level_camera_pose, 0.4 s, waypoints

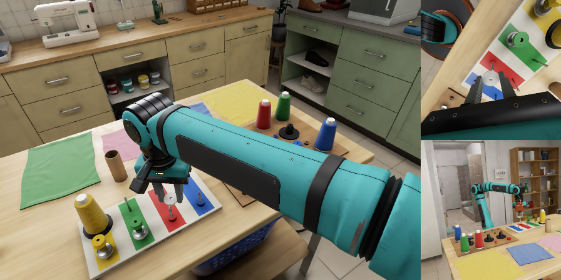R -122 483 390, 0 100 0, -99 0 12, 35. Camera 579, -3 63 78, 100 6 0
R469621347500600500401500512035

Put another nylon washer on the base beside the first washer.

R467624346500600500401500512025
